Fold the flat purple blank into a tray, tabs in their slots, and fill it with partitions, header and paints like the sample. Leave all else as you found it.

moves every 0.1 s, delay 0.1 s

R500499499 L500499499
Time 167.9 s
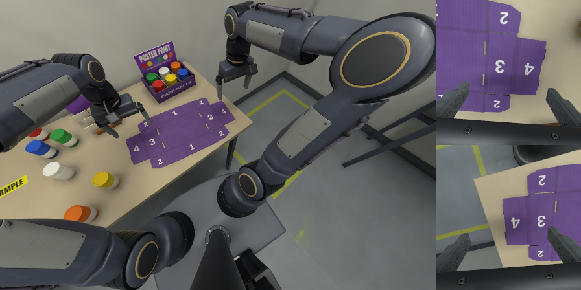C563 R518606361500600500413500451110e558532295 L425613322500600500413500451110e423533247 E471563

R500498499 L500498499
R500494499e500495500 L500494499e500495500
R500488499e500488500 L500489499e500488500
R500482499e500482500 L500483499e500482501
R500478499e500479500 L500478499e500479500
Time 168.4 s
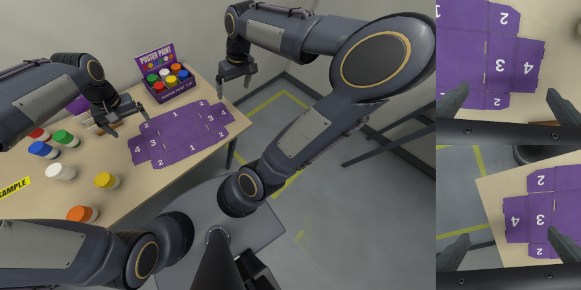C563 R518606361500600500413500451110e558532295 L425613322500600500413500451110e423533247 E471563

R500474499e500478500 L500474499e500478500
R500473499e500478500 L500472499e500478499
R500476499e500479500 L501476499e500479500
R500477499e500479500 L501478499e500479500
R500477499e500479500 L500478499e500479501
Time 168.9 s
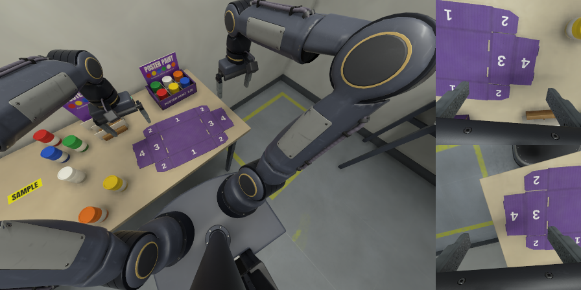C563 R518604361500600500413500451110e558532295 L425611322500600500413500451110e423533247 E471563

R500479499e500479500 L500479499e500479501
R500479499e500479500 L500479499e500479500
R500480499e500479500 L500480499e500479501
R500478499e500479500 L500478499e500479500
R500479499e500479500 L500479499e500479500
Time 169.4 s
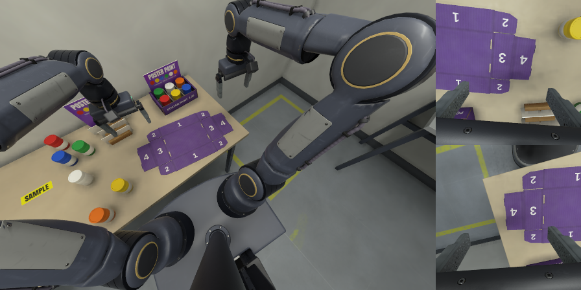C563 R518604361500600500413500451110e558532295 L425611322500600500413500451110e423533247 E471563

R500477499e500478500 L500478499e500479500
R500478498e500479500 L500478498e500479500
R500478499e500479500 L500478499e500479500
R501479499e500479500 L500478499e500479500
R500480499e500479501 L500480499e500479501
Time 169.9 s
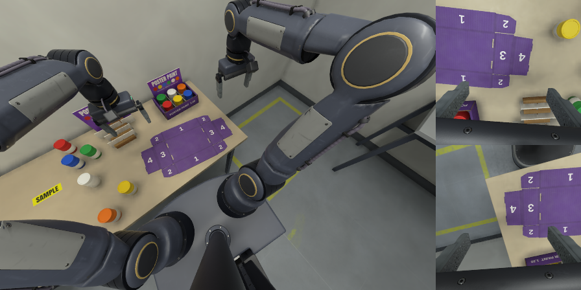C563 R518604361500600500413500451110e558532295 L425611322500600500413500451110e423533247 E471563

R500478498e500478500 L500479499e500479500
R500478499e500478500 L500478499e500478500
R500478499e500478500 L500478499e500478500
R500480499e499478501 L500480499e500478501
R500484499e499479501 L500485498e499479502
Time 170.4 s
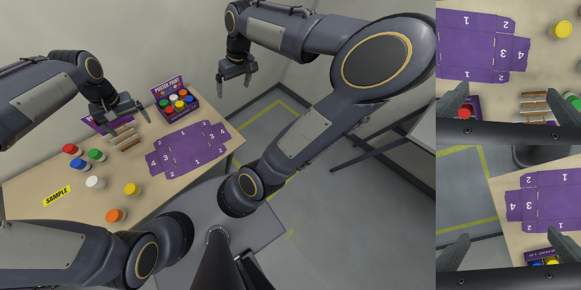C563 R518605361500600500413500451110e558532295 L425612322500600500413500451110e423533247 E471563

R500491499e499486501 L500491498e499487501
hold
R500499498
hold
hold
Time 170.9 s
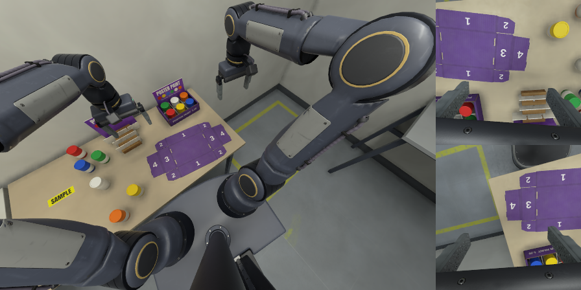C563 R518606361500600500413500451110e558532295 L425613322500600500413500451110e423533247 E471563

hold
B498499499
B490493495
B478483488
B467476483
B466476483
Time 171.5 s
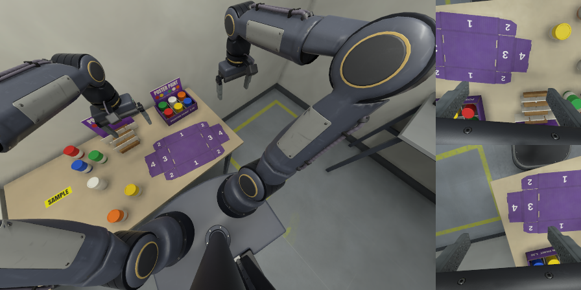C563 R518606360501600500413500451110e563532292 L426613322501600500413500451110e427533245 E471563

B474481486
B487490493
hold
hold
hold
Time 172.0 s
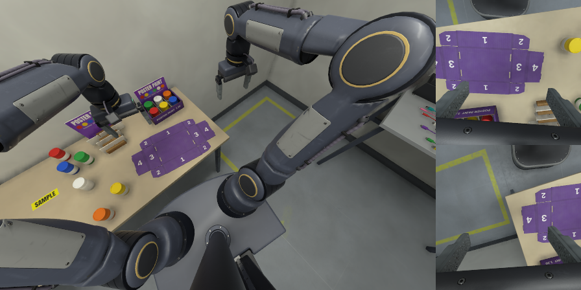C563 R517606361500600500413500451110e558532295 L425613322500600500413500451110e423533247 E471563

hold
hold
hold
hold
hold
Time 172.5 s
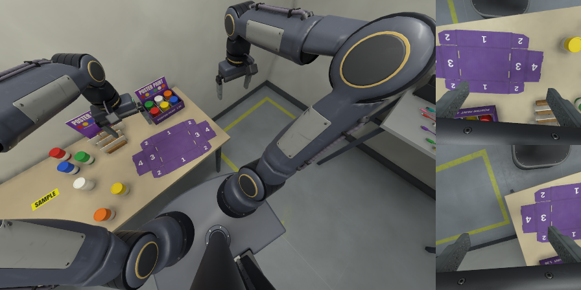C563 R518606361500600500413500451110e558532295 L425613322500600500413500451110e423533247 E471563

E509498
E533491
E565482
E590474
E597472
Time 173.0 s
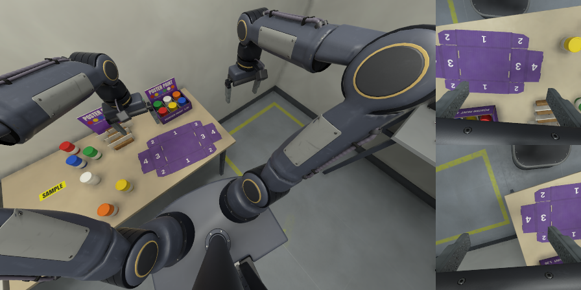C561 R537607356500600500406500465110e567533285 L440614332500600500406500465110e426533258 E479561

E581477
hold
hold
hold
hold
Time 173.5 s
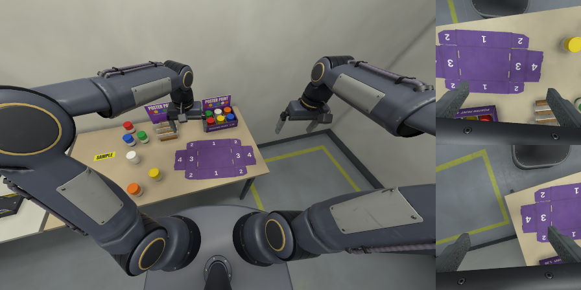C555 R575608337500600500400500497110e580534260 L475615346500600500400500497110e438535280 E498555

hold
hold
hold
R496510502500500500492 L496509500500500500492
R492523506 L492520501
R487538511 L486534503500499499500
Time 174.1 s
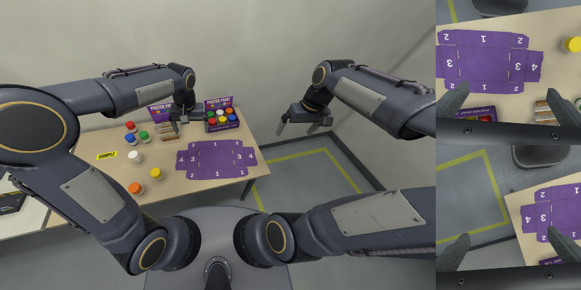C555 R574613338500600500400500497110e580535263 L474619346500600500400500498108e438536281 E499555

R484547514500499501500 L483542504
R482554515 L480548504
R481556516501499501500 L480550504
R482553515 L480549504501499499500
R482551515 L481548504
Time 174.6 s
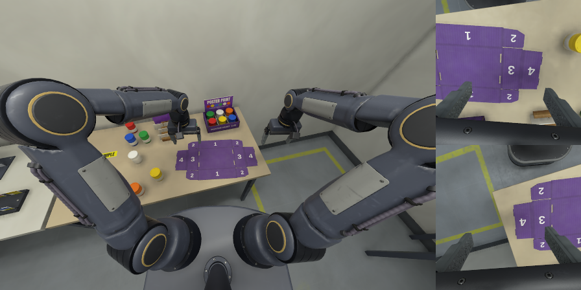C555 R565640346499600499400499496102e578539282 L465644349501600500400501496102e438540290 E499555

R483549514500499501500 L482545504500499499500
R484547514 L483543504
R485547514 L483543504
R484546513501500501500 L483542504501499499500
R484547513 L483542504
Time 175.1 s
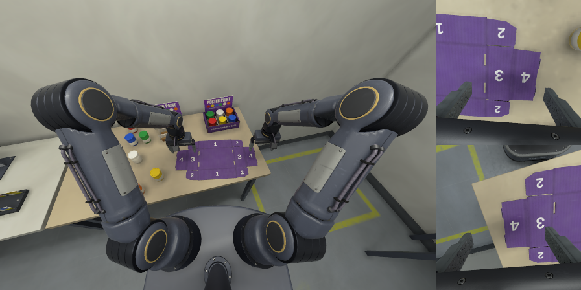C555 R557666354498600499400498495102e574549303 L456667351503600500400503495102e437549303 E499555

R485545513501499501500 L483541503
R486539511 L486535503
R490528508 L490525502501499500500
R495515504 L495513500
hold
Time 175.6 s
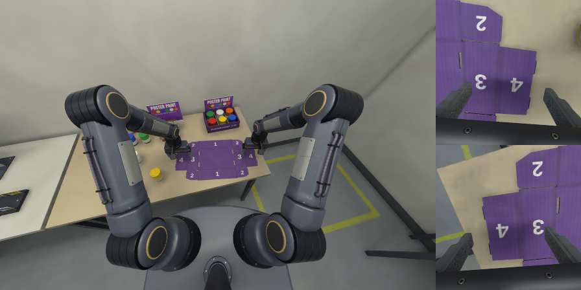C555 R551683359497600499400497494102e569561317 L450684352503600500400503494102e435558312 E499555

hold
hold
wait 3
R500498499 L500498499
hold
hold
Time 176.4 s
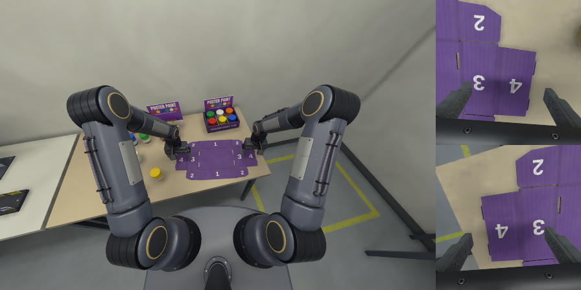C555 R551683359497600500400497494102e569560317 L450683353503600501400503494102e435558312 E499555

hold
R499507502 L500507502500500499500
R499516505 L500516506
R499523508500500501500 L499523509
R499525508 L499525509
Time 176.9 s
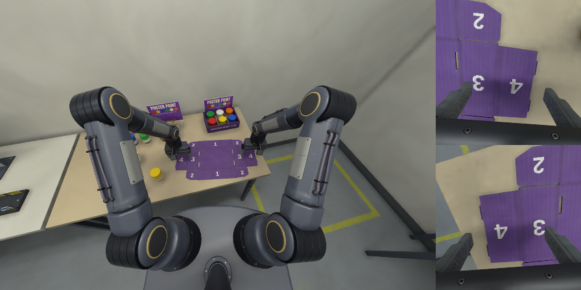C555 R551687361497600500400497494102e569565320 L450687354504600500400504494102e435563316 E499555

R499522505 L500522505500500500500
R499517502500499500494 L500518502500500500494
R500511500 L499511500
R500506499 L500506499
R500503499 L501503500500500499494
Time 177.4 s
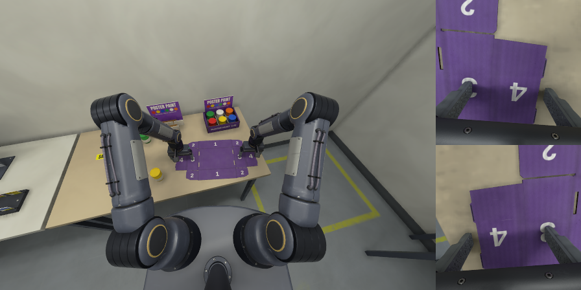C555 R550697363496600499400496493100e568571325 L449697357504600500400504494096e436569321 E499555

R498503499500500501494 L501503499500500499494
L502503499500500499494
R497503499500500502494 L504503499500501498494
L503503499500500498494
R497504499500500501494 L502504499500500499494
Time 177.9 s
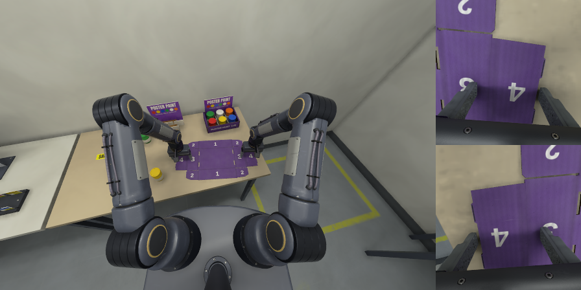C555 R551697363497600500400497493087e568571325 L449697357503600500400503494085e436569322 E499555

R497505499 L503505499
R498506499500500500494 L502506499500501500494
R499505498500500497500 L502505499499501503500
R499504498500500493494 L502504499499501507500
R499503498501500489500 L502503499499501511500
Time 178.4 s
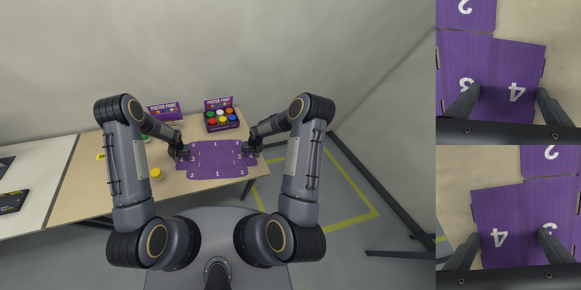C555 R551697364499600500400499493082e564571326 L449697358501600500400501493080e440569322 E499555

R499502498501500485500 L501502499499501514494
R499501498501500483500 L502501499499501516500
R498501498500500483500 L502501499499501517500
R498501498500500483500 L502501499499501517500
R498502498501500483504 L502501499499501517504
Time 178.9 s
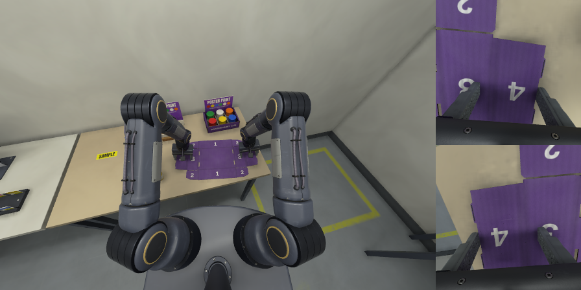C555 R550694364522597502403522494081e543569325 L450694358478598498403478493079e461568322 E499555

R497502498501500483500 L503501499498501517500
R497502498501500483504 L503502499498501517504
R498503498500500485500 L503503499499501515500
R498505498500500488504 L502504499499501512504
R500506498500500493504
